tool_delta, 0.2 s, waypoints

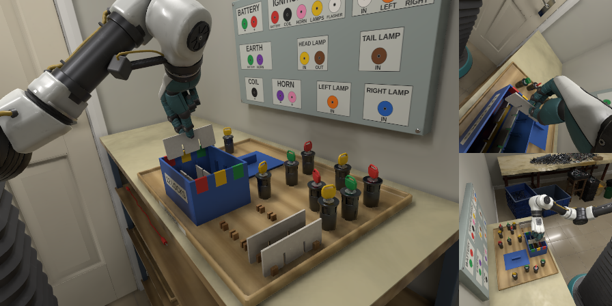R -103 154 554, 16 97 16, -54 -5 84, 0, tips 15 41 124, 24 53 125, 7 54 125, -11 43 56, -22 42 50. Base. Camera 1163, -4 35 93, 99 11 0

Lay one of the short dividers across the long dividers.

R501500503494498501501t503520491i498490496m499490495r500500500l500500500 B500500500
